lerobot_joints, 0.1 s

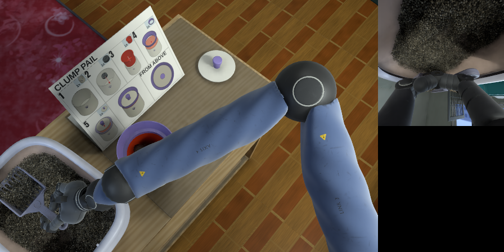R joints 118 22 -118 109 -31 -9 37, 840 147 154, 46 53 -71, -76 65 -2, 0, tips 0 -2 164, 15 -28 117, -15 32 179. Torso joints 531. Base. Camera 444 -28 1173, 30 -26 -92, -65 -76 0
{"j1.pos": 117.8, "j2.pos": 22.4, "j3.pos": -118.2, "j4.pos": 108.6, "j5.pos": -30.5, "j6.pos": -9.0, "j7.pos": 37.0, "grip.pos": 0, "thumb_x.pos": 0.0, "thumb_y.pos": -2.2, "thumb_z.pos": 164.2, "index_x.pos": 15.2, "index_y.pos": -27.5, "index_z.pos": 117.3, "middle_x.pos": -15.2, "middle_y.pos": 32.3, "middle_z.pos": 178.6, "t1.pos": 531.3, "forward.pos": 0.0, "left.pos": 0.0, "turn_left.pos": 0.0}

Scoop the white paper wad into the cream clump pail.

{"j1.pos": 117.8, "j2.pos": 22.4, "j3.pos": -118.2, "j4.pos": 108.7, "j5.pos": -30.4, "j6.pos": -9.2, "j7.pos": 37.0, "grip.pos": 0, "thumb_x.pos": 0.0, "thumb_y.pos": 2.8, "thumb_z.pos": 162.0, "index_x.pos": 15.2, "index_y.pos": -27.8, "index_z.pos": 116.2, "middle_x.pos": -15.2, "middle_y.pos": 17.5, "middle_z.pos": 174.4, "t1.pos": 531.6, "forward.pos": 0.0, "left.pos": -0.1, "turn_left.pos": 0.0}
